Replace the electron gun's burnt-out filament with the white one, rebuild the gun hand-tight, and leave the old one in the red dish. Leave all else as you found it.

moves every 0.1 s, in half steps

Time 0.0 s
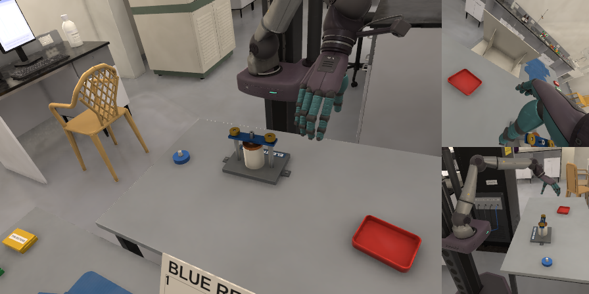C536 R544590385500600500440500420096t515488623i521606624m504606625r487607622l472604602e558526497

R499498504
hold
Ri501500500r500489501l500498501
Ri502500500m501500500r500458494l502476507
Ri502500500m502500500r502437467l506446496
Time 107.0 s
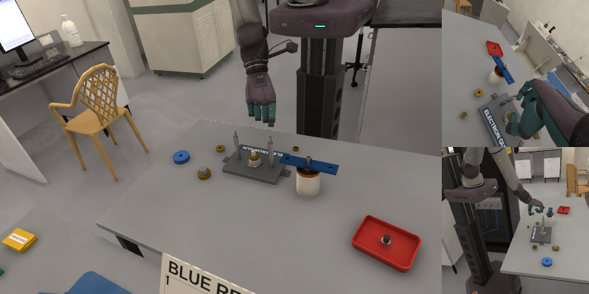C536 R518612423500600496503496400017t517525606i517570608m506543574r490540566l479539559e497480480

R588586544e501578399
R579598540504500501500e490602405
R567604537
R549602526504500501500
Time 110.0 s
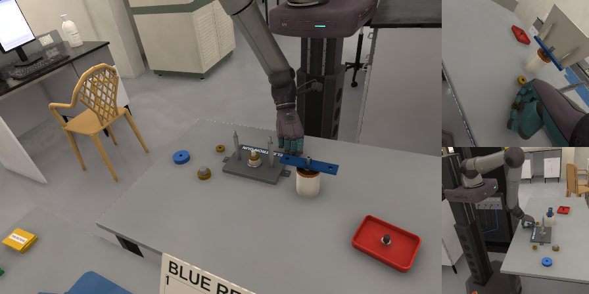C536 R536647431500600500503500400006t518531606i519561607m506543573r490540565l478539559e494516455

Rt501505498m500500497
R501496504500498500500t500506498i500494498m500500497r500500497l501501497
R501486504m500500497r500500497
R499470504m500500497r500500497l500500498
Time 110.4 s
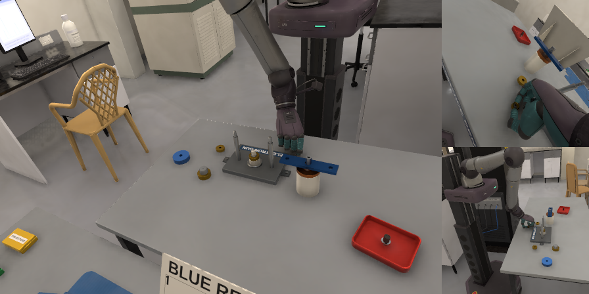C536 R536646431500600501504501400005t517532606i518560608m506543569r490540561l479540555e494515455

R496448499m500500497r500500497l500500498
R483426493498500500500m500500497l500500498
R468406487t501506497m500500497r500501497l500501498
R448396480
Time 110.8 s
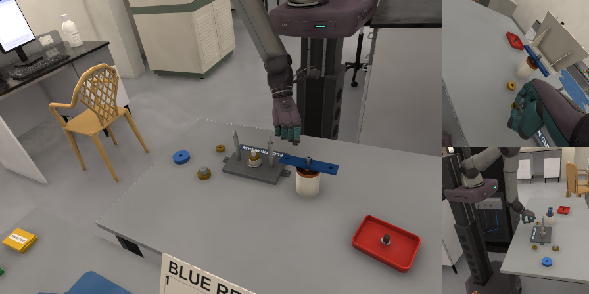C536 R533634430500600500504500400005t518532606i518560608m506544565r491540558l479541553e495503459

R435396472i501494497m500501498l500501498
R424402468r499501499
R416408465
R411418462
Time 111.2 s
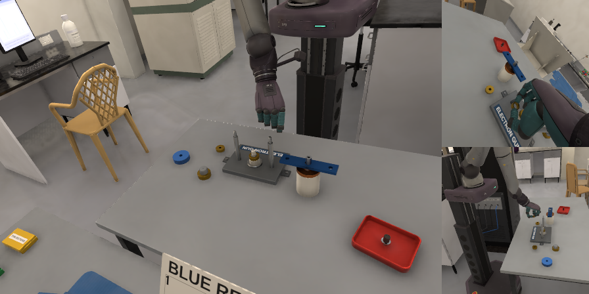C536 R520617424500600500504500400005t518532606i518560608m506544564r490541557l478541551e497484473

R405430459m500501499r500502499
R409470462
R424526468
R448572480
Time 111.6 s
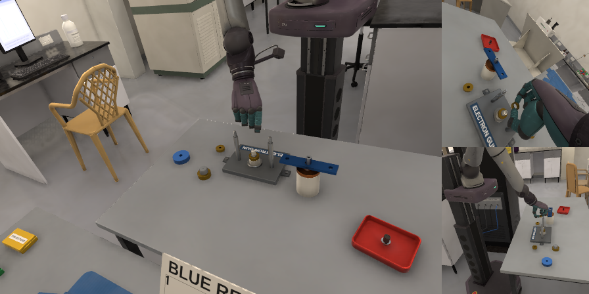C536 R507613418500600500504500400005t518532606i518560608m506545563r490543556l478541551e493483485

R474590488
R490578497e472572471
R498556500e483550477
R500534502e490532486
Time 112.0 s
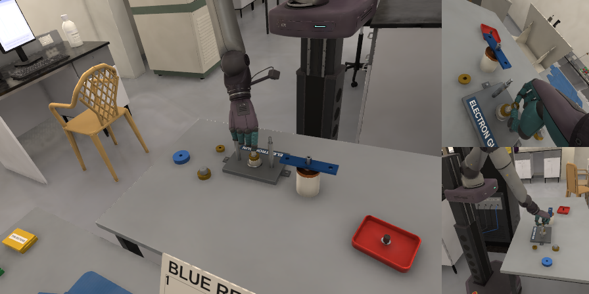C536 R503627417501600500504500400005t518532606i518560608m506545563r490543556l478541551e487495481

R500516502500500502500e495514491
hold
R502500502
hold
hold
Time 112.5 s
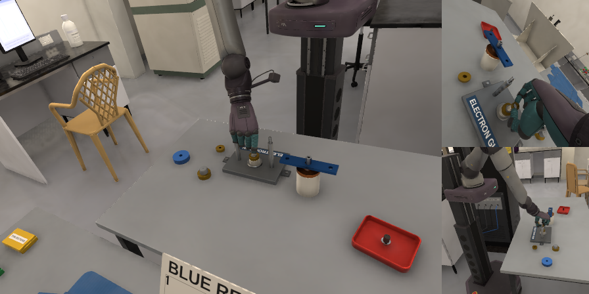C536 R503628417500600500504500400005t518532606i518560608m506545563r490543556l478541551e486497480

hold
R502502502500502500500
R500506502
R502510502
R500512500
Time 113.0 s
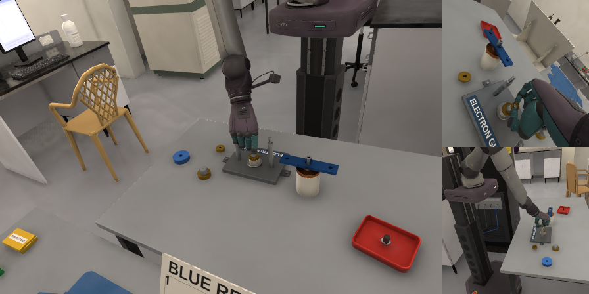C536 R503629417500600500503500400005t518532606i518560608m506545563r490543556l478541551e486498479

R502514500
R500514500
R502514502
R500512502
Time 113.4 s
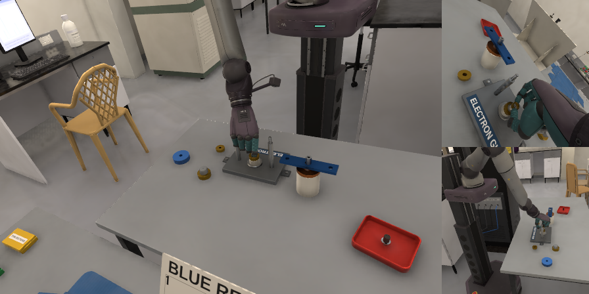C536 R503632417500600500503500400005t518532606i518560608m506545563r490543556l478541551e485500478

R502514502
R502512502
R502512502
hold
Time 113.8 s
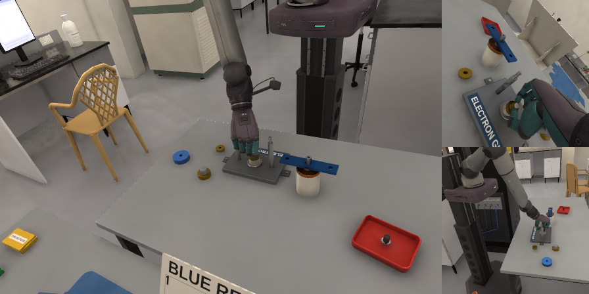C536 R503634417500600500503500400005t518532606i518560608m506545563r490543556l478541551e485502477

hold
hold
hold
Rt500503499i500497499
Rt499500500i500499500
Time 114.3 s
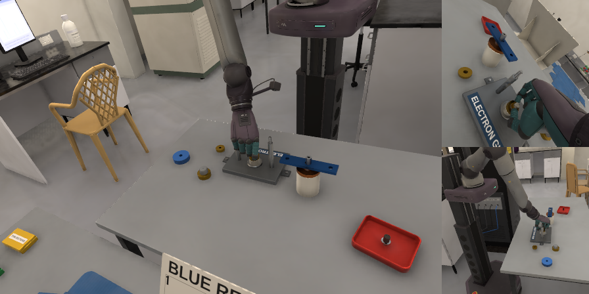C536 R503635417500600500503500400006t518532606i518561608m506545563r490543556l478541551e485502477

R500496502t500498500i500502500
R500494502t500495500i499504499
R502486502t500489499i499511499m500499503r500499502l500499501
R502474502t499488501i498512500m500499506r500497503l501497503
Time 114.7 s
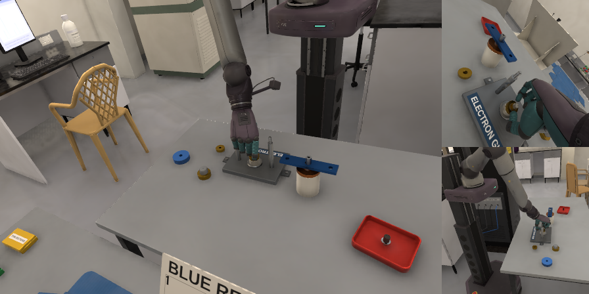C536 R503633417500600500503500400017t517524606i517569607m506545564r490542557l478541551e485502478

R502454502t499493500i499508500r500498506l500498505
R502438502m500500506r500499504
R500430502t500501500m500500505l500500502
R502434500m500499505r500500502l501500502
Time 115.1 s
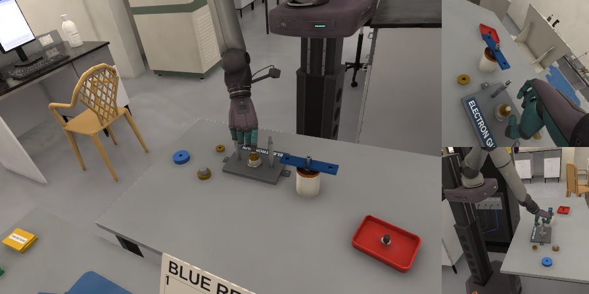C536 R503624417500600500503500400024t517520606i516574607m506544572r490541562l478539556e487494481

R502454502
Rr500500502
Rr500500502l500500502
Rr500500502
Rr500500502
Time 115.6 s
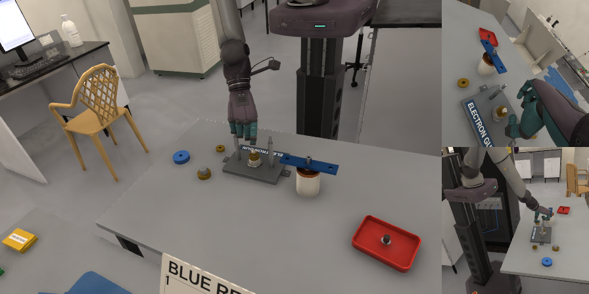C536 R503619417500600500503500400023t517521607i516574607m506543574r490540565l478539559e489489483

Rl500500501
Rt500499501i500501502m500500501
Rt501495508i500507511m500501512
Rt503484516i501519517m499514534
Rt501474515i505526513m499544547
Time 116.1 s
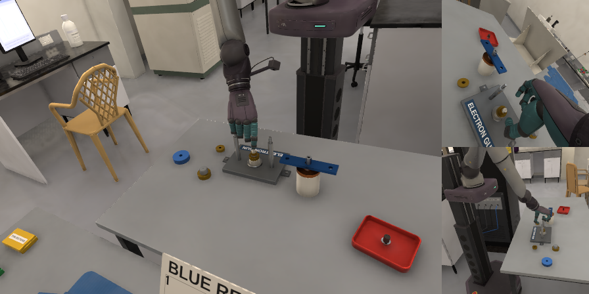C536 R503619417500600500503500400044t519510620i517589623m505549600r490540566l478539559e489489483

Rt498474507i505520505m501558536
Rt498484501i506509501m502548515
Rt497492499i504505499m501525501
hold
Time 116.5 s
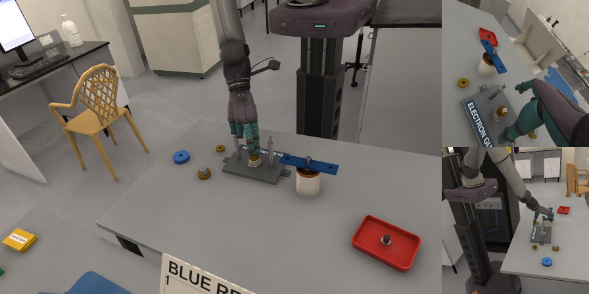C536 R503619417500600500503500400096t516488623i523604625m506605625r490540566l478539559e489489483

hold
Ri500503499
R500496500t500508501i500494500m500491500
R500484500498502500500t500512501i500490500m500487500
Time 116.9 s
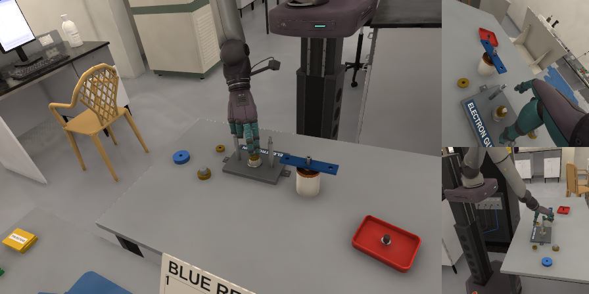C536 R503619417500600500503500400096t515489623i524602625m506604625r490540566l478539559e489489483

R496466499t500515501i500489500m500487500
R492444501500504500500t500513500i500490499m500487500
R476432500t500513500i500489500m500488500
R446436498500504500500t500513500i500488500m500488500
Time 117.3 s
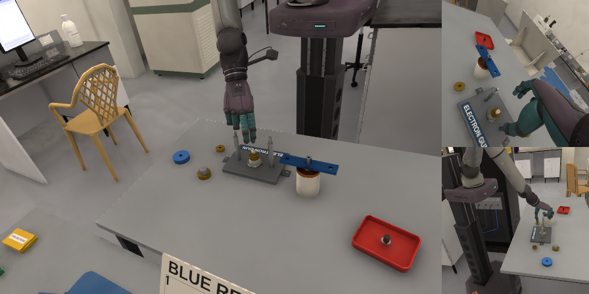C536 R500610416500600500502500400060t515509624i524584625m506585625r490540566l478539559e491484487

R416454493500504500500t500502500i500499500m500499500
R394490490t500505500i500497500m500498500r500500499l501501499
R386522489500504500500i500495500m500495500r500500501l501500500
R388550489i500495500m500495500
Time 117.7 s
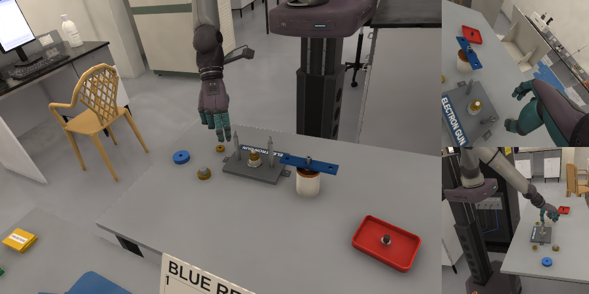C536 R483609414500600500499500400048t515515624i524578625m506579625r490540566l479539559e485489499

R396564490498504500500t500503500i500497500m500496500r500500501
R410580494498504500500t500504500i500498500m500499500r500500499
R426590495500504500500t500500501i500499500r500500499
R450590496500504502500t500499500m500499500
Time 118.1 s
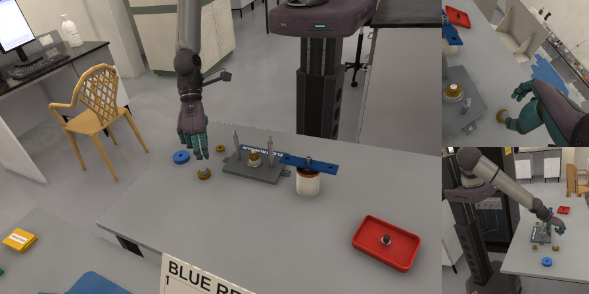C536 R468623413501600500497500400044t515517625i523576625m506577625r490540566l479539559e476508505

R470580497500504502500t500499500
R488558500500504502500
R496538501
hold
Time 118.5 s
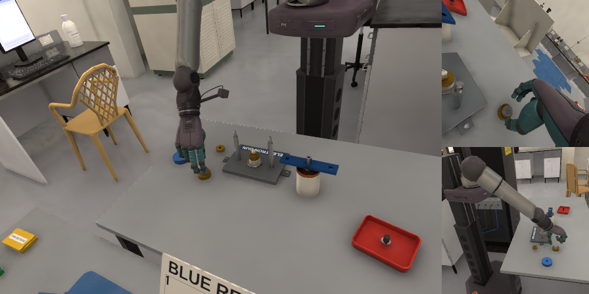C536 R465632413500600500496500400044t515517625i523576625m506576625r490540566l479539559e474519503

hold
hold
hold
R502512500t500505500i500495500m500496500
R502526500
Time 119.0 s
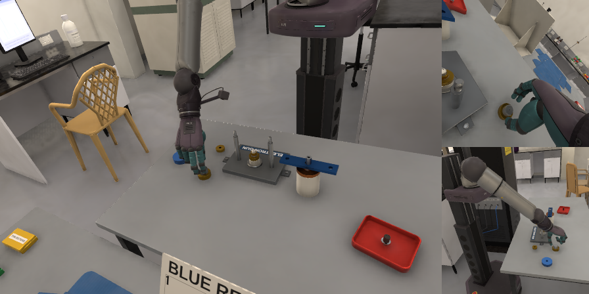C536 R465634413500600500495500400040t515519625i524574625m506574625r490540566l479539559e474519502

R504532501t500505500i500495500m500496500
R502526500500502500500t500505500i500495500m500496500
R502516502t500504500i500495500m500496500
Rt500505500i500495500m500496500
